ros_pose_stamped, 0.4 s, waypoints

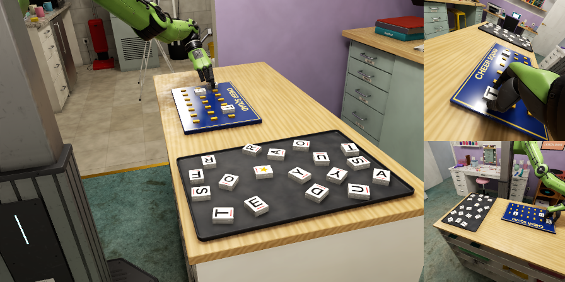R 387 -562 913, 1 -24 -97, -100 -2 0, 17, tips 15 24 124, 15 69 125, 7 45 64, -10 43 56. Base. Camera -847 -363 1344, 87 -13 -48, -18 -98 -7
pose: {position: {x: 0.3874, y: -0.5622, z: 0.9128}, orientation: {x: 0.708, y: -0.696, z: 0.087, w: 0.085}}
gripper: {position: 0.0175}
thumb: {thumb_x: 0.0150, thumb_y: 0.0243, thumb_z: 0.1242}
index: {index_x: 0.0148, index_y: 0.0690, index_z: 0.1252}
middle: {middle_x: 0.0066, middle_y: 0.0446, middle_z: 0.0635}
ring: {ring_x: -0.0103, ring_y: 0.0426, ring_z: 0.0564}
base: {forward: 0.0000, left: 0.0000, turn_left: 0.000}

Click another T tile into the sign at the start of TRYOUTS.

pose: {position: {x: 0.3882, y: -0.5621, z: 0.9159}, orientation: {x: 0.708, y: -0.696, z: 0.084, w: 0.085}}
gripper: {position: 0.0197}
thumb: {thumb_x: 0.0152, thumb_y: 0.0231, thumb_z: 0.1242}
index: {index_x: 0.0150, index_y: 0.0701, index_z: 0.1251}
middle: {middle_x: 0.0066, middle_y: 0.0441, middle_z: 0.0654}
ring: {ring_x: -0.0103, ring_y: 0.0421, ring_z: 0.0579}
